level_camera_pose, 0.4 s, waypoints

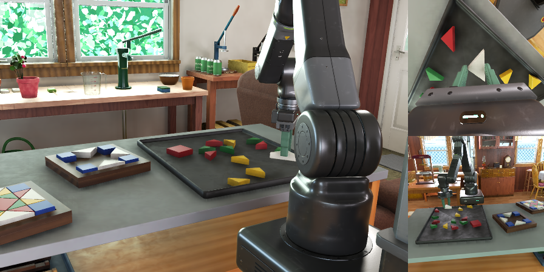R 244 353 1161, 0 100 0, -34 0 -94, 40. Base. Camera 1278, 1 26 96, 100 -2 0
R561588540500600500466500406040 B500500500

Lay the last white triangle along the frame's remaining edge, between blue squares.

R523583537500600500454500411036
